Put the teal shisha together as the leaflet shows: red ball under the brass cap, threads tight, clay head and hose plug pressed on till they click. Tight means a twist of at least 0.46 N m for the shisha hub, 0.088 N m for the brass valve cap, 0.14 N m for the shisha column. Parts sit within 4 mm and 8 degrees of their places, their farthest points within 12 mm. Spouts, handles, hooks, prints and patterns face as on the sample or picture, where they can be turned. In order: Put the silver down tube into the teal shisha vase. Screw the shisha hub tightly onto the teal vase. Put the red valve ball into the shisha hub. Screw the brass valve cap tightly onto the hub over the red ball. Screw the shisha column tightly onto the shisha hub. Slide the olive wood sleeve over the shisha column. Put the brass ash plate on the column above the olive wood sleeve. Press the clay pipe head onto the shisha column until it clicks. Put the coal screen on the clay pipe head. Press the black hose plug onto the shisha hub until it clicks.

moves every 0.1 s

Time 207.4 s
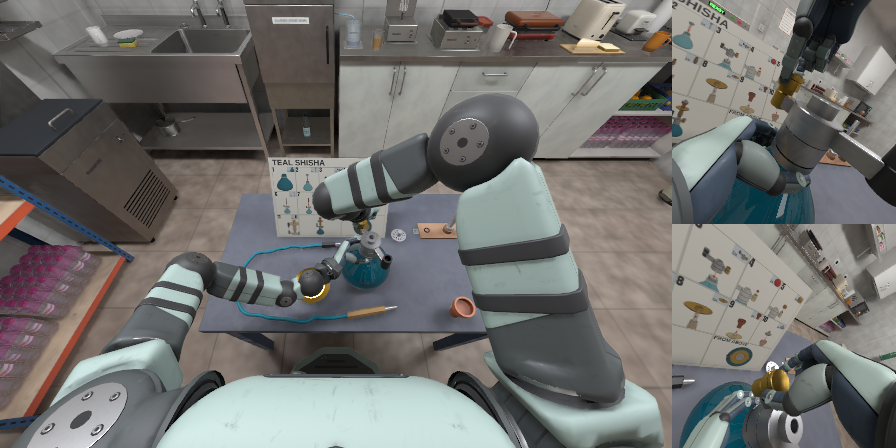C555 R519633347499600501573500568015t514519604i513558605m505537553r492536547e535537298 L525655334597522509509501400050t513489604i517429606m504424605r490415602e425613296 E500555

R502499497500530500500
R502499497499517500500
hold
hold
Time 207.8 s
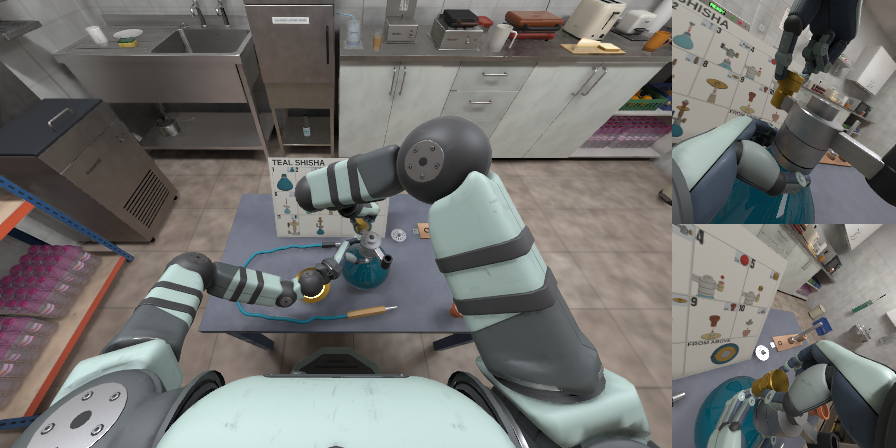C555 R519633346499600501589500545016t514519604i513557605m505537553r492536547e530542299 L525655334597522509509501400050t514489605i517429606m504424605r490415602e425613296 E500555

Rt498514497i502485496
Rt499505499i501494499 Li501516498m499510499r499505501
Rt500500499i500501500
Rt500500499
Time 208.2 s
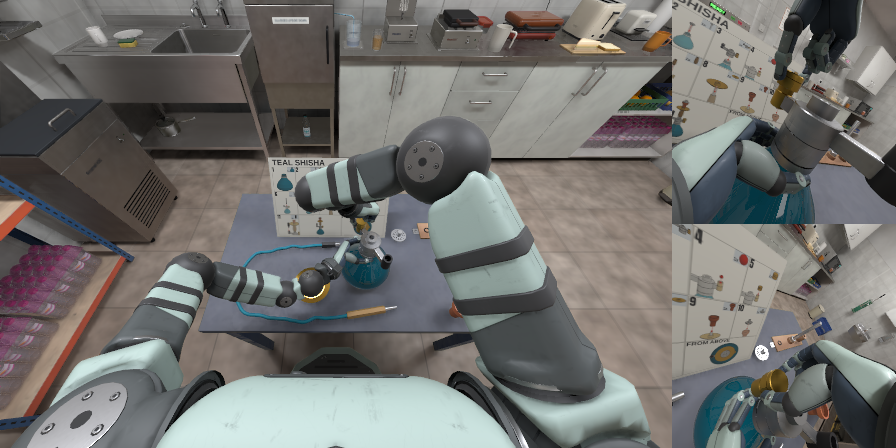C555 R519633346499600501590500545018t515517604i513558606m505537553r492536547e529542299 L525655334597522509509501400050t514489605i518429606m504424605r490415602e425613296 E500555

Ri500501500
Rt499500500i500501500
Rt499498501i500503500
Rt499494501i500507500m500500502r500499502
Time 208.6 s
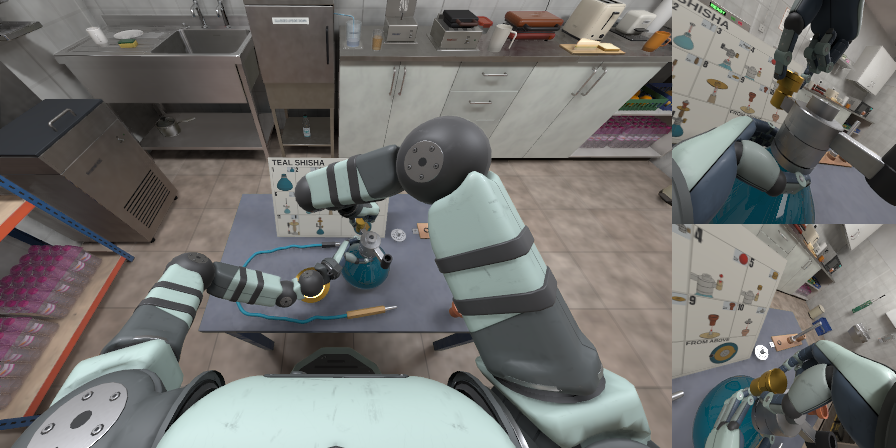C555 R519633346499600501589500545020t515516604i513560606m505537553r492536547e529542299 L525655334597522510510501400050t514489605i518429606m504424605r489415602e425613296 E500555

Rt499492500i500509500m500500505r500498505
Rt499495500m500499506r500498506
Rt499498500m500499506r500499505
Rm500500504r500500504
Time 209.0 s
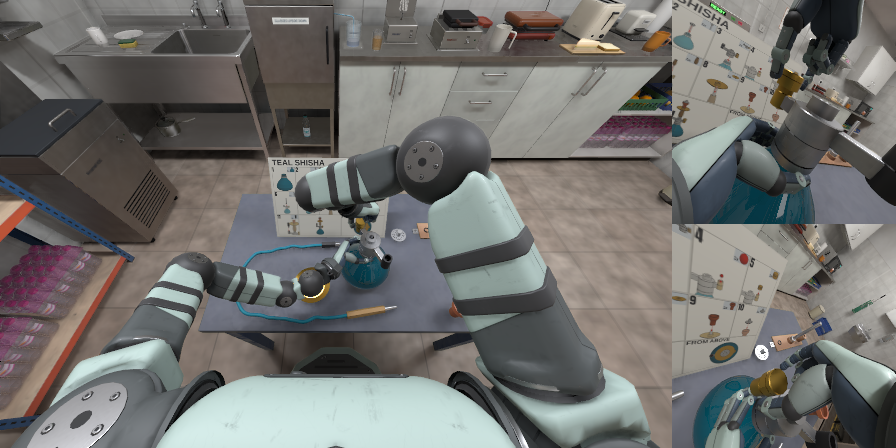C555 R519633346499600501589500545031t513509605i513569606m505536559r492534553e529542299 L525655334597522510510501400050t514489605i518429606m504424605r489415602e424613296 E500555

Rm500500503
hold
R501500499500499500500
R501500499500490500500e507498502
